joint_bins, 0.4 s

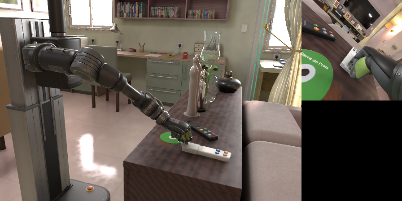R joints 94 15 48 78 -150 -43 113, 630 1 30, 29 3 -96, 96 -3 29, 0, tips 23 46 76, 21 54 110, 6 50 71, -12 46 64, -27 43 58. Torso joints 687. Camera 751 -879 483, -29 91 -30, 95 31 3

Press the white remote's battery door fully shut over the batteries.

170 151 131 179 151 112 114 0 128 128 128 128 128 128 128 128 128 128 128 128 128 128 128 128
